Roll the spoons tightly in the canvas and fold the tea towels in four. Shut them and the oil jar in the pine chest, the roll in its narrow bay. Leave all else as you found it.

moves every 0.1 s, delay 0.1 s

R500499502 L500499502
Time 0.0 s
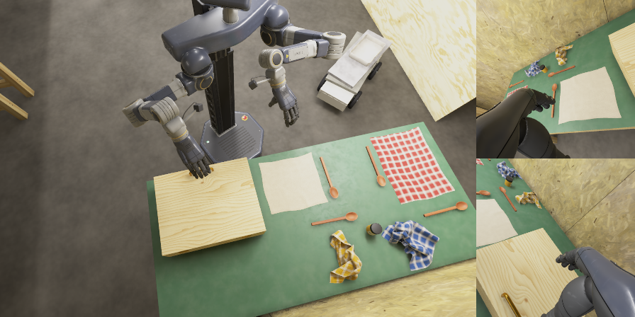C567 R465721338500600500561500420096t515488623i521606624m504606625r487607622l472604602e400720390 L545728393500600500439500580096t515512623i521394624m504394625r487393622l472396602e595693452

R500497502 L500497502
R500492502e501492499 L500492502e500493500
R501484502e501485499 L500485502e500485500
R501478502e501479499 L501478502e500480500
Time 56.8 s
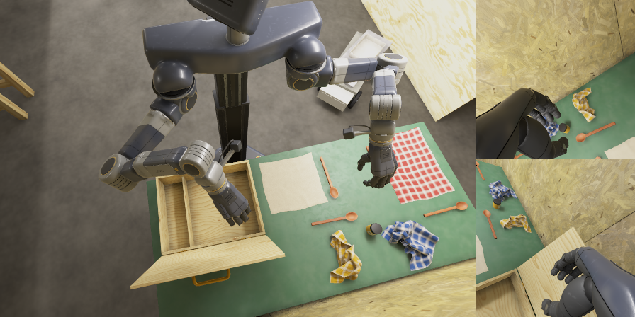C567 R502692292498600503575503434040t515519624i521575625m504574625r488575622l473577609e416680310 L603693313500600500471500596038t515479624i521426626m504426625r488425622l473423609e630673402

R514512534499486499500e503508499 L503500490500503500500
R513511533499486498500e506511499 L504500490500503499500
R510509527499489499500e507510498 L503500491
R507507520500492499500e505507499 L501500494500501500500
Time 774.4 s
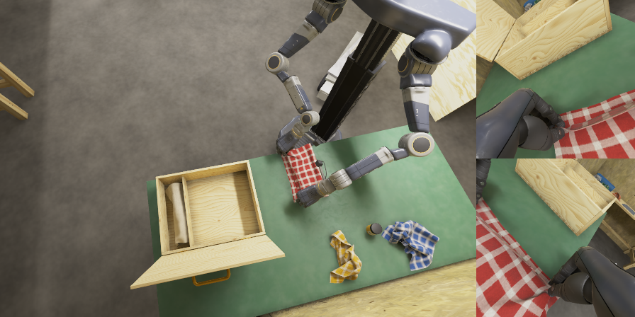C567 R560797378504600495414500450000t512541626i517550625m503548626r487547622l472549609e547733465 L576797323497600507591500541000t515459624i522449626m504453625r488453621l472451610e670718354

R501501501
hold
hold
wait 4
R499500502499500501500t505526490i502486494m501495497r500501500l500501500 L500501501499500501500t502480492i498513495m500505498r500499500l500499500
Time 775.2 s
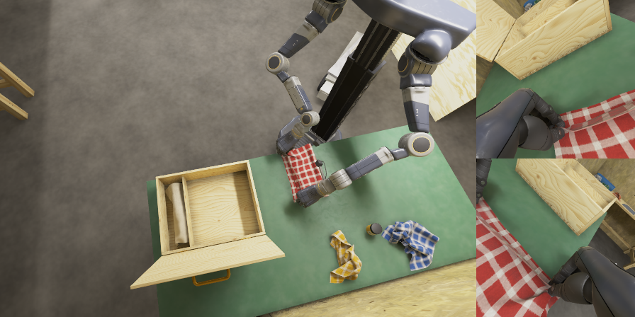C567 R561797378504600495414501450000t512541626i517550625m503548626r487547622l472549609e548733465 L576797323497600507591500541000t515459624i522449626m504453625r488453621l472451610e670718354

Rt504516494i502491496m501498498r500503500l500502500 Lt501488496i499507497m500500499r500496500l500497500
R499501502499500501500t503499498i503503499m501508499r500507499l499509500 L501501502499500501500t500501499i499496499m500491500r500491500l500492500
R498501502499500502500t502501499i502501500m500503500r500504500l500504500 L501501501499499502500t500501500i500497500m501493501r500493500l501495500
R498501502499500502500t502492499i502509500m500511500r500509500l500509500 L500501501499499502500t500508500i500487500m501486501r500491500l500490500
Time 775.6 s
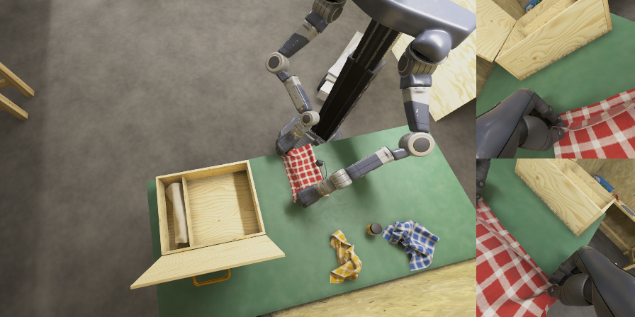C567 R560797378502600493414499450000t513540625i520553625m504553625r487551621l472554609e547733466 L576797323496600506591501541000t515460624i521447626m504449625r488448621l472446610e670719355

R498500501498500503500t502495499i501506500m500505500r500505500l501504500 L499499500499500503500t500505500i500494499m501493500r500496500l500495500
R498500500498500503500t502488498i501512499m500510500r500509500l500509500 L498499500498500503500t500511500i500491499m500490500r500492500l500494499
R498500500498500503500t502492499i500503500m500502500r500504500l500504500 L498499501498500503500i500499500m500498500r500496500l500496500
R499499500498500503500t501487499i500507500m500507500r500509500l500508500 L498498501498500503500t500510500i500495500m499495500r500492500l500492500
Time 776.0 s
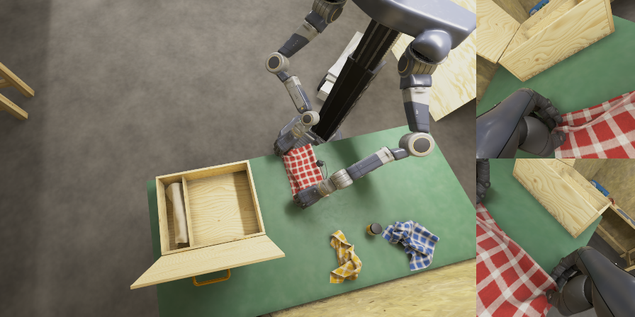C567 R559798378498600491414494450013t515533623i521562625m504561625r487559622l472562609e547734466 L575798322492600504591506541015t515468624i521438625m505437625r488440621l472439609e672720356

R498499500498500503500t501489499m500505500r500508500l500507500 L498498500499500503500t501508500
R498499500498500503500t500488500i500506500m500507500r500508500l500508500 L498499500499500503500t501509500i500494500m500494500r500493500l500493500
R498499500498500503500t500490500i500506500m500506500r500506500l500507500 L498499500498500504500t501507499m500496500
R498499500499500503500m500505500r500505500 L498498501498500503500t500509499i500495500m500495500r500495500l500494500
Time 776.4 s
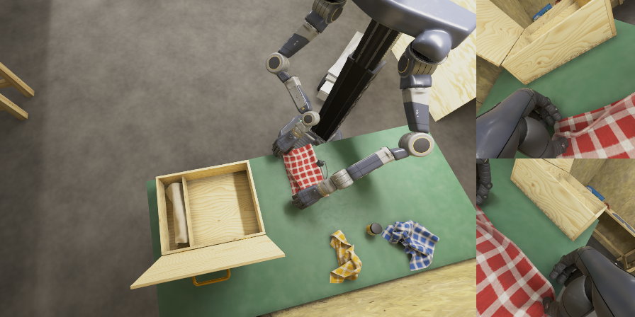C567 R558797377493599488414488450034t516519623i521568625m504569625r487569622l472571609e548734466 L574797321486599501590512541031t515478624i521432625m504432625r488431621l472430609e673722357

R498499500499500502500t499492500i500506500m500506500r500506500l500505500 L498498501499500502500t500508500i500495500m500495500r500495500l500495500
R498499500499500502500t499494501l500504500 L497499500499500502500t500508500i500495500m500495500r500495500l500495500
R497499500499500502500t499494501i500504500m500504500r500504500l500504500 L497499500499500502500t500502501i500495500m500495500r500495500l500495500
R497499500499500502500t499497501 L498498500499500502500
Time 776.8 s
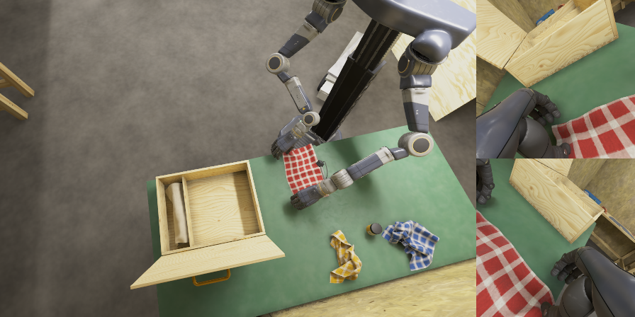C567 R557797377490599487415485450046t516513623i521574625m504575625r487575622l472577610e548734465 L572797321483599500590515541045t515486623i521426625m504426625r487425621l472424609e673723357

R497500500t499497501i500503500m500503500r500503500l500503500 L498499500t500500501i500497500m500497500r500497500l500497500
R497500500499500501500t498499501 L498499500499500501500t500499501m500498500
R497500500499500501500t498501501 L497499501499500501500
Rt498503501
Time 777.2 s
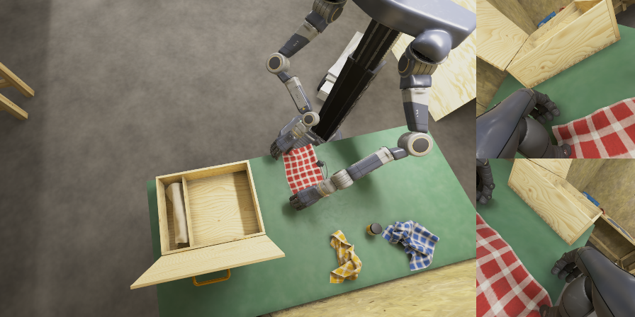C567 R556796376489598485415483450052t515510624i521577625m504577625r487578622l472580610e548734466 L572796320482598499590517541048t515486625i521423625m504423625r487423621l472421609e673724358

Rt499504501 L499500501500500501500t499498500
R499501501t499505500
Rt499505500 Lt500498500
Rt499505500 Lt500498500
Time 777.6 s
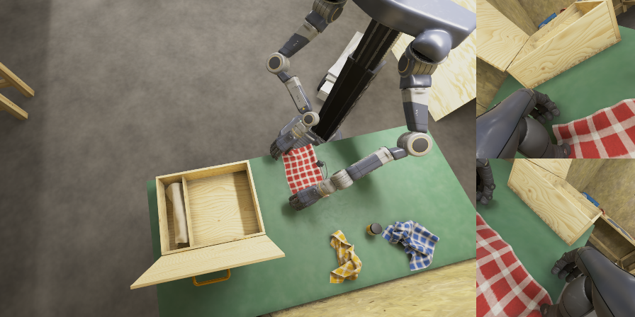C567 R556796376489598485415483450048t514514625i521577625m504577625r487578622l472580610e548734465 L571796320481598499590518541047t515485625i521423625m504423625r487422621l472421609e673724358

Rt500504500
Lt500498499
hold
hold
R499492502 L500491502
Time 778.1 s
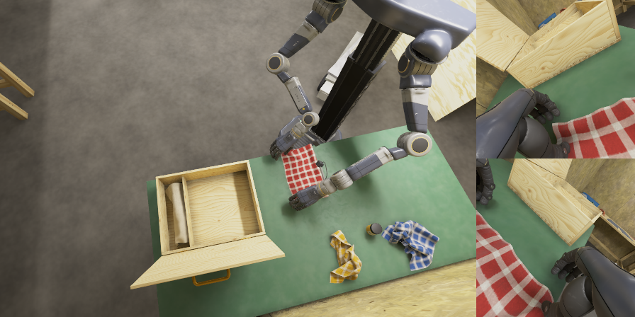C567 R556796376489598485415483450045t514517625i521577625m504577625r487578622l472580610e548734465 L571796320481598499590518541045t515483624i521423625m504423625r487422621l472421609e673724358

R499482502e494493499 L500481503
R500471502t501500500e491489499 L499470504e506482491
R500464504t501499500e490489500 L499463506t500501501
R499463506e490490502 L499461510
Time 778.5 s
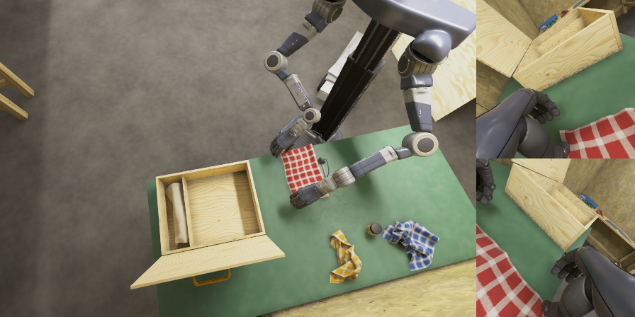C567 R555788376489598485415483450044t515518625i521577625m504577625r487578622l472580610e546731466 L571787321481598499590518541045t515483624i521423625m504423625r487422621l472421609e675720356

R498465508500500501500e490490503 L499464513
R496471510498497502500e488492509 L498471518499500502500
R494478512497494504500 L498478523497500504500
R492485515495491506500 L499486530496501506500
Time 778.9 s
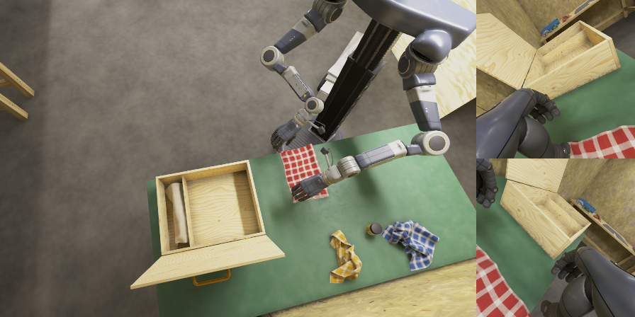C567 R554773380486597482418479447045t515517625i521577625m504578625r487578622l472580610e539727470 L570773328478598497589521540046t515484625i521423625m504423625r487422621l472421609e681714354

R491490516494488507500 L499491534496501508500
R491494518494487508500 L500494537495501508500
R491496518493487508500e486492534 L500495537495500508500
R490497518493488508500 L499496536495500509500
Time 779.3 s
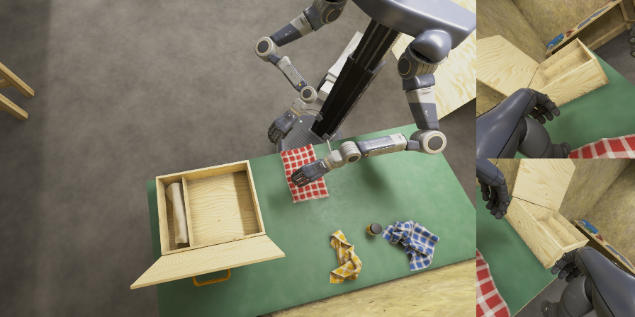C567 R550770386480594472430466437045t515517625i521577625m504578625r487578622l472580610e535726481 L569770341468594491587533538046t515484625i521423625m504423625r487422621l472421609e686724360

R490497517494488508500 L499497536495501509500
R490496517494487508500 L499497537495501508500
R490496518494487507500 L500497537495500508500
R490497518494488507500 L500497537494500508500
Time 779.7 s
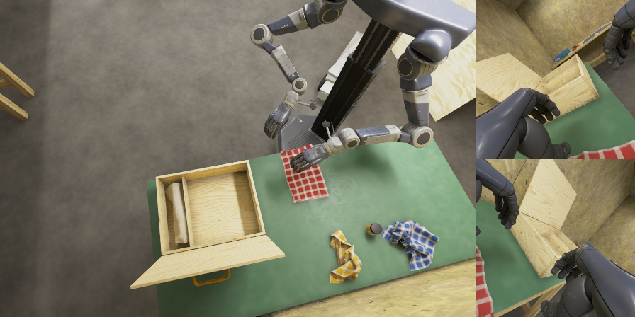C567 R545768392476588459448452429045t515517625i521577625m504578625r487578622l472580610e530722496 L568768356456588485581547535046t515484625i521423625m504423625r487422621l472421609e690741377

R490497517494488507500e498488533 L500497535494501508500
R492497514495490506500e499489527 L499497529496501506500
R495498510496493504500e501494520 L500498520498500504500
L501499510499500502500
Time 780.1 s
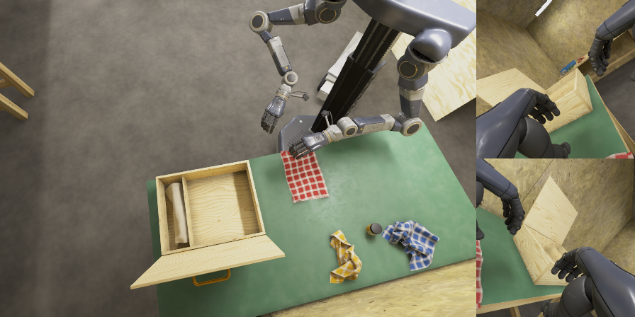C567 R541766399475582448465442426045t515517625i521577625m504578625r487578622l472580610e529717511 L567766370447582478576557530046t515484625i521423625m504423625r487422621l472421609e692751397

R499500501499499501500 L501500503
hold
hold
hold
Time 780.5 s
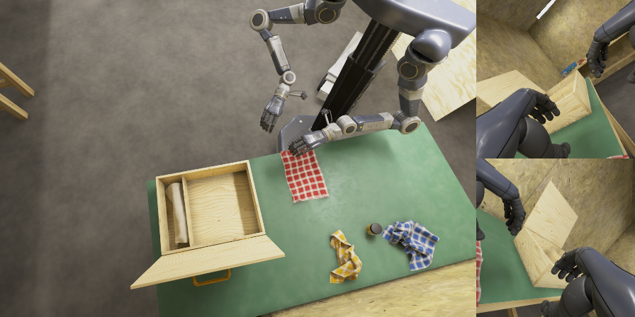C567 R540767399475580446467441427045t515517625i521577625m504578625r487578622l472580610e529717514 L567766371446581478575558530046t515484625i521423625m504423625r487422621l472421609e692752400

hold
R502499500
L502500500
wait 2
L501500501
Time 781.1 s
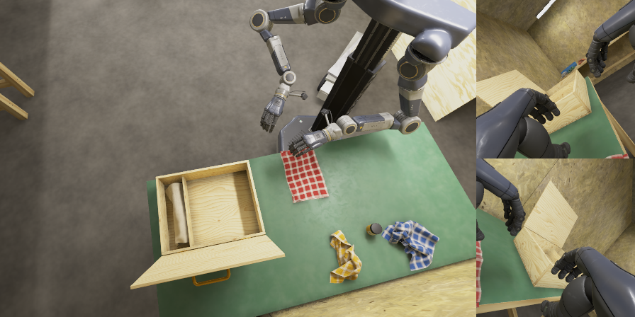C567 R541766399475580446467441427045t515517625i521577625m504578625r487578622l472580610e529717514 L568766371446581478575558530046t515484625i521423625m504423625r487422621l472421609e692752400

hold
B500499502
B499494509
B498487518
B498479527
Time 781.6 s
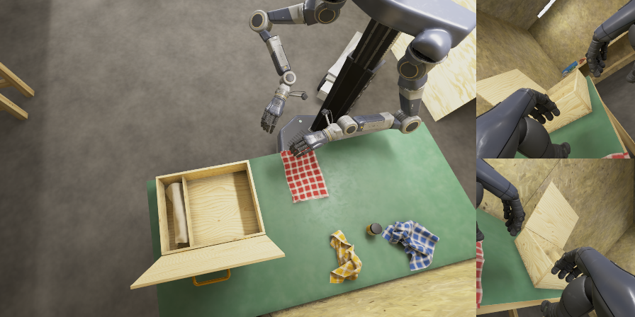C567 R541766398476581446468441426045t515517625i521577625m504578625r487578622l472580610e528717513 L569767371446581477575558532046t515484625i521423625m504423625r487422621l472421609e692752401

R499499503500500500500 B497472536
B497466544
B497461552
B497456559
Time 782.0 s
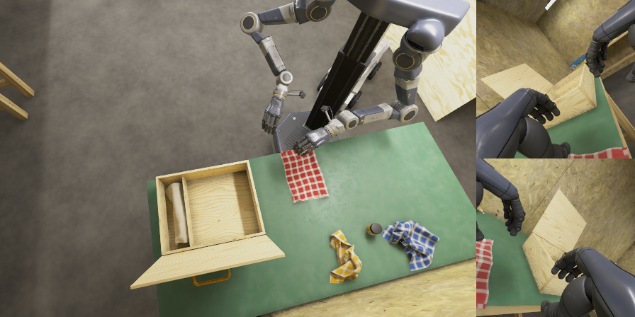C567 R542766397482581443477441423045t515517625i521577625m504578625r487578622l472580610e517717509 L573766373449581471571558540046t515484625i521423625m504423625r487422621l472421609e692752415

B496451565
B496447570
B497444574
B497442577
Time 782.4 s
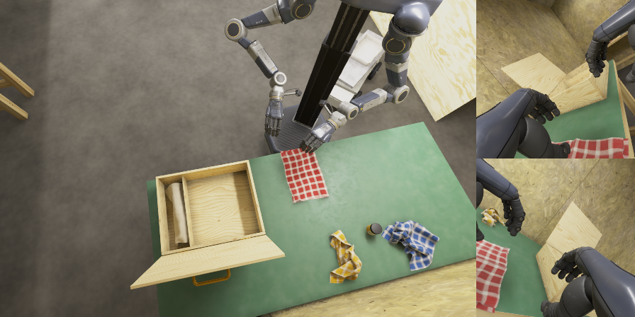C567 R546766394494581441494441420045t515517625i521577625m504578625r487578622l472580610e499717499 L580766376456581461561558553046t515484625i521423625m504423625r487422621l472421609e689752441

B497440579
B497439581
B497439581
B497441579
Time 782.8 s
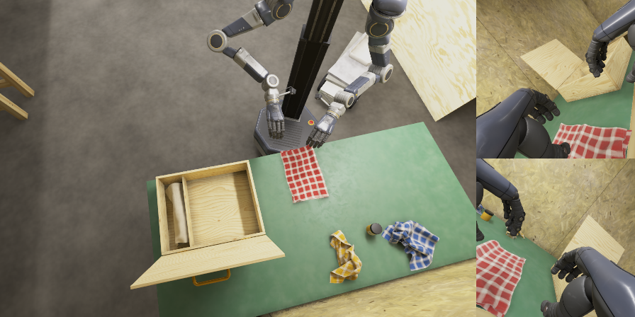C567 R549766391509581441513441420045t515517625i521577625m504578625r487578622l472580610e479717482 L587766382467581452546558567046t515484625i521423625m504423625r487422621l472421609e677752471

B496442577
B496445574
B497448570
B497452564
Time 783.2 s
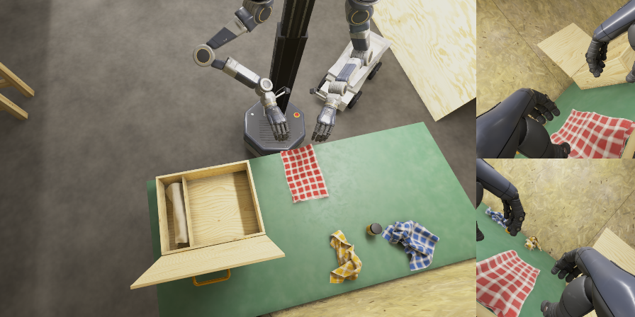C567 R554766389523581446533441426045t515517625i521577625m504578625r487578622l472580610e461717456 L593766390480581445528558576046t515484625i521423625m504423625r487422621l472421609e655752502

B497456558
B497462551
B497468543
B497474535
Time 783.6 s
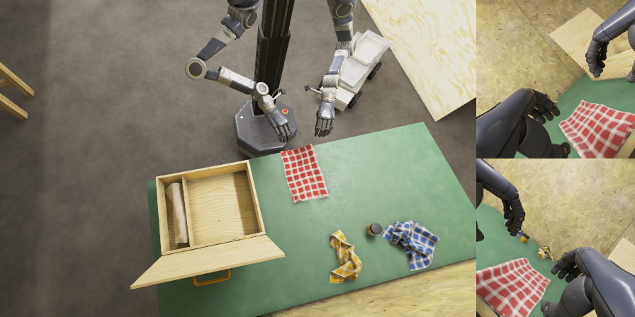C567 R557766388532581450544441432045t515517625i521577625m504578625r487578622l472580610e455717440 L595766396489581443516558580046t515484625i521423625m504423625r487422621l472421609e639752516

B498480526
B499487517
B499494508
hold
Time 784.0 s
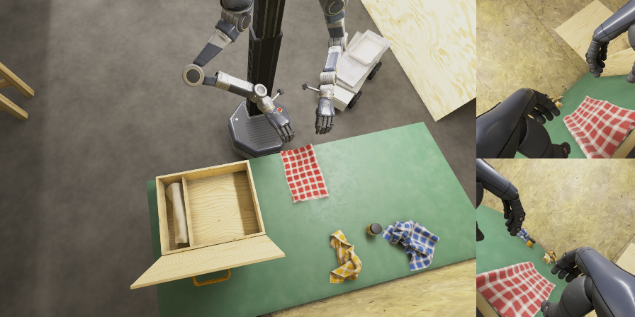C567 R558766388535581452548441435045t515517625i521577625m504578625r487578622l472580610e453717434 L596766398493581442511558580046t515484625i521423625m504423625r487422621l472421609e633752520

hold
hold
hold
hold
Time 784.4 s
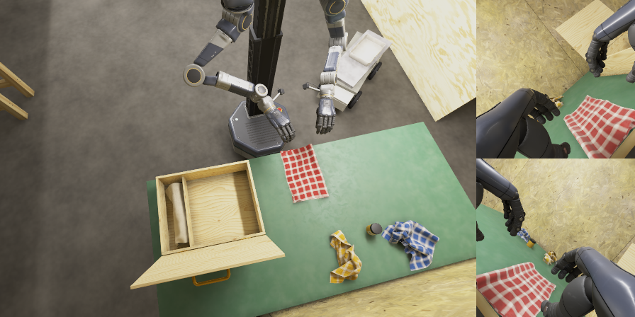C567 R559766388534581452548441435045t515517625i521577625m504578625r487578622l472580610e453717434 L596766398492581442511558580046t515484625i521423625m504423625r487422621l472421609e633752520

R498513499m500499500r500499500 L497513499t500499500m500501500
R499526497i500499500l500499500 L495526497
R499532497e505518508 L495532496
R498532497501499500500t500501500i499500500e506516507 L495532496i500501500r500501500
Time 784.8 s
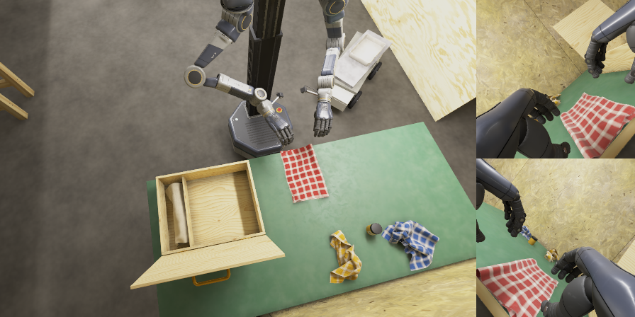C567 R558776387534581452548441435045t515517625i521577625m504577625r487577622l472579610e455722437 L595776396493581442511558580045t515483625i521423625m504424625r487422621l472421609e628754521

R498532497i499500500e506516508 L495531496
R498530496e507516508 L495530496
R499524497e507512505 L497524497
R500517498 L500518498
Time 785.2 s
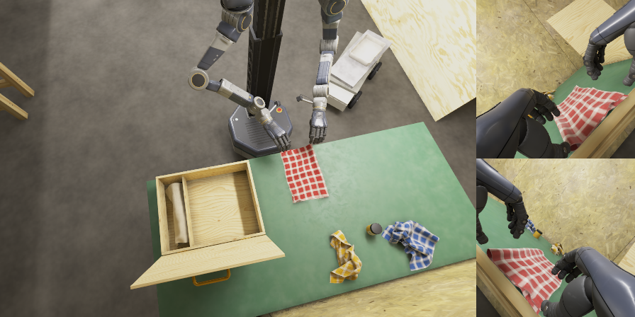C567 R558788385535581453548441435044t515518625i520577625m504577625r487577622l472579610e457729440 L593788394492581442511558580044t515483625i521424625m504424625r487423621l472421609e620757520

R501515499 L501515499
R501514498 L501514499
R501514498 L501514499
R501513498 L500514499
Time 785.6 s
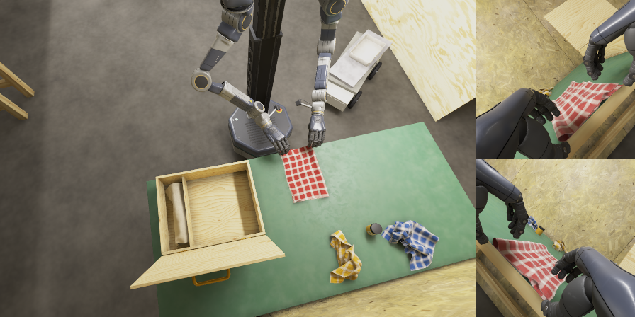C567 R558794384535581453548441435044t515518625i520577625m504577625r487577622l472579610e459731441 L593794393492581442511558580044t515483625i521424625m504424625r487423621l472421609e618757519

R501508500 L501508499
hold
L500499502
hold
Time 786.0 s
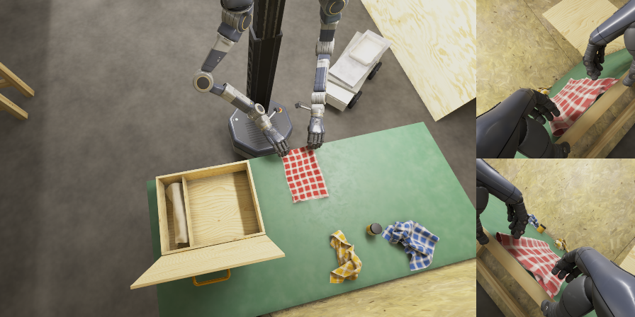C567 R558797384535581453548441435044t515518625i520577625m504577625r487577622l472579610e461733442 L593797392492581442511558580044t515483625i521424625m504424625r487423621l472421609e616758518

hold
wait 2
R500499500
R500499499
hold
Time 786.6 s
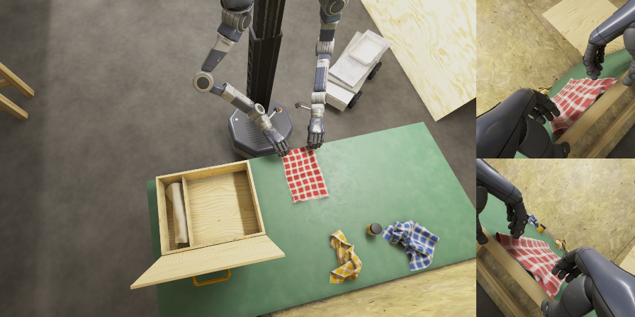C567 R558797383535581453548441435044t515518625i520577625m504577625r487577622l472579610e461733442 L593797393493581442511558581044t515483625i521424625m504424625r487423621l472421609e616758518

hold
hold
R500501501t500499500 L500501501l500501500
R501503501 L500503500
R502505501l500501500 L500504500499499500500
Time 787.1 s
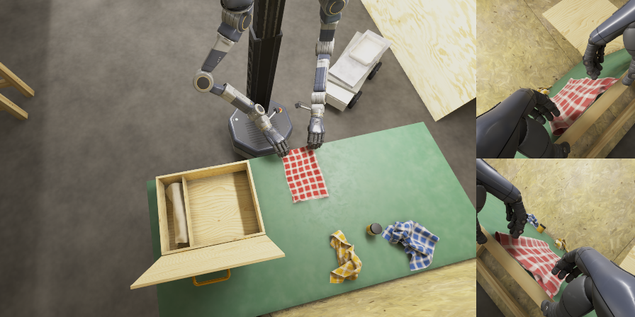C567 R558798383535581453548441435044t515517625i520577625m504577625r487577622l472579610e461733442 L593798392493581442511558580044t515483625i521424625m504424625r487423621l472421609e616758518

R502505501 L500505500
R501505501i501501500m500501500r500501500 L500505500
R501504501 L500504500
R502504500t500499500 L500504500
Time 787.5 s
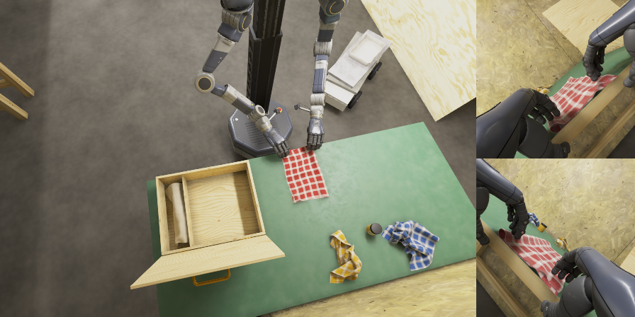C567 R559800383535581453548441435045t515517625i521577625m504577625r487577622l472580610e463735442 L593800392493581441510559580044t515483625i521424625m504424625r487423621l472422609e614758518

R502505500 L500505500
R501504501 L500504500
hold
hold
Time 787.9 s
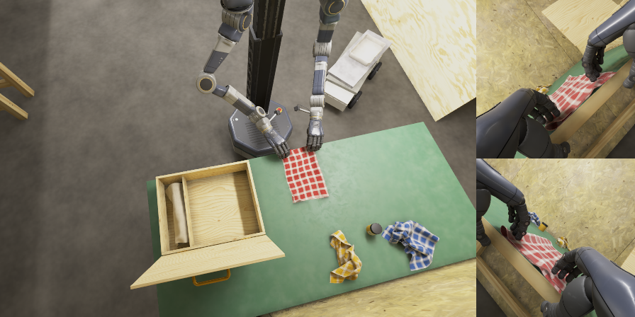C567 R559802383535581453548441435046t515516625i521578625m504578625r487578622l472580610e464736442 L593802391493581441510559580044t515483625i521424625m504424625r487423621l472422609e613759516

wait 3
R500500501
L500500502
R500500501
R500500501 L500500501
L500500501
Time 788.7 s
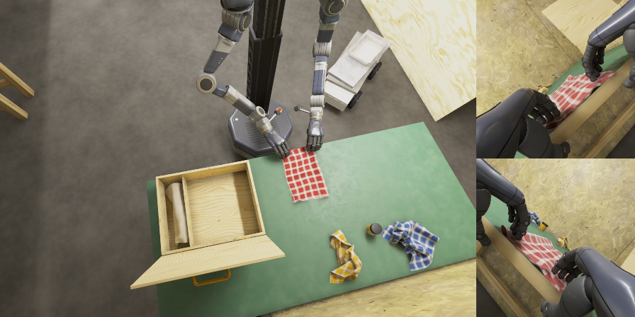C567 R559802383535581453548441435046t515516625i521578625m504578625r487578622l472580610e464736442 L593802391493581441510559580044t515483625i521424625m504424625r487423621l472422609e612759516

R500501501
L500500502
hold
hold
L500500501
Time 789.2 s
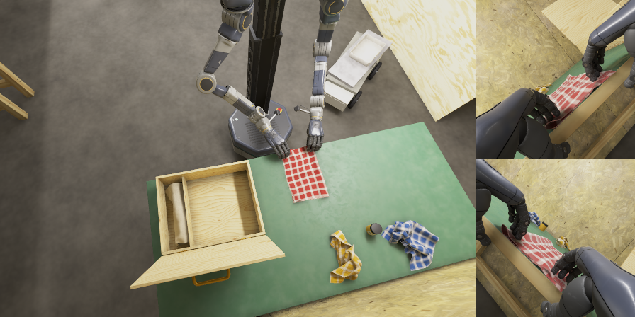C567 R559803383535581453548441435047t515516625i521578625m504578625r487578622l472580610e464736442 L593802391493581441510559580044t515483625i521424625m504424625r487423621l472422609e612759516

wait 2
Rm501499500
Lm500501500
Rt500501500r500498500l500498500 Lt500498500r500503500l501503500
R500500501499500499500t500506499i499498500m500499500r500495500l500495500 L499500502499500501500t500494499i500503500m500502500r500506500l501506500
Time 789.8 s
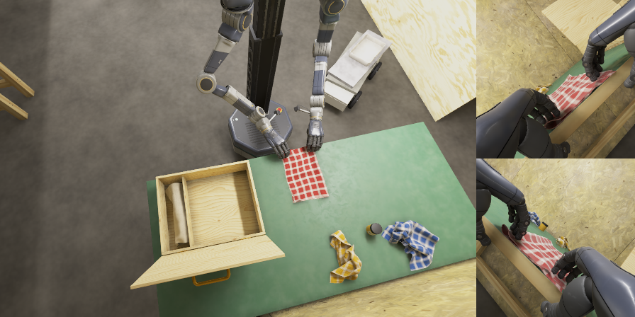C567 R559803383535581453548441435047t515516625i521578625m504578625r487578622l472579610e464736442 L593803391493581441510559580044t515483625i521424625m504424625r487424621l472422609e612759516

R500500502498500498500t500503500i500497500m500497500r500498500l500498500 L499500503498500501500t500497500m500503500r500502500l500502500
Rt500506499i500497500m500498500r500496500l500497500 L499500504498501501500t500493499i500504500r500504500l500504500
R501500502498500499500t500501500i500497500m500497500r500499500l500499500 L499500504498501500500t500499500m500503500r500500501l500499500
R501500503498500499500t500503500i500498500m500499500r500497500l500497500 L499500503498500500500t500495499i500503499m500502499r500504500l500504500
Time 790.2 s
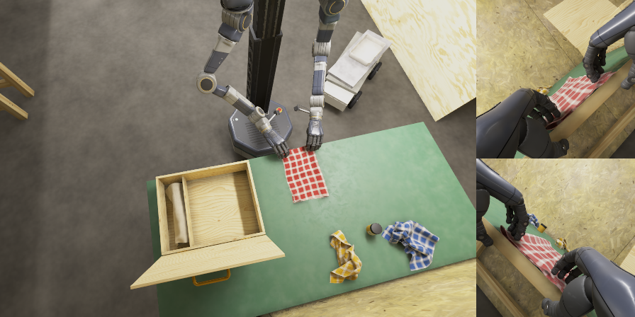C567 R559803383536579451547439436040t515521624i521576625m504577625r487574622l472576610e465736442 L593802392492579439510561578036t515477624i521426626m504426626r487428621l472427609e612759517

R500500503498500498500t500508499i500495500m500497500r500498500l500497500 L499500503498500501500t500501500i500503500m500503500r500501500l500500499
R500500502t500499500i500499500m500499500r500498500 L499500503498500501500t500495499i500503499m500502499r500504500l500504500
R500500502498500499500t500505499i500496499m500497499r500497500l500497500 L500500503498500500500t500500501i500502500m500503500r500501500l500500499
R500500503498500499500t500498501i500496500m500496500r500499500l500500499 L499500503498500500500t500497500m500501500r500503500l500503500
